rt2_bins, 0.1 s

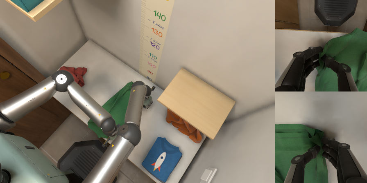R 684 -111 22, 5 -2 -100, 1 -100 2, 3, tips 0 -11 144, 23 10 146, 0 10 147, -23 9 147. L 398 -110 38, 0 -7 -100, 1 100 -7, 2, tips 0 8 143, 23 -6 145, 0 -11 147, -23 -7 145. Base. Camera 371 -287 1176, 28 21 -94, 62 -78 1

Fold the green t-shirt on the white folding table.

0 128 128 129 129 128 128 250 128 128 128 128 128 128 128 128 128 128 128 128 128 130 132 126 128 128 254 128 128 128 128 128 128 128 128 128 128 128 128 128 128 128
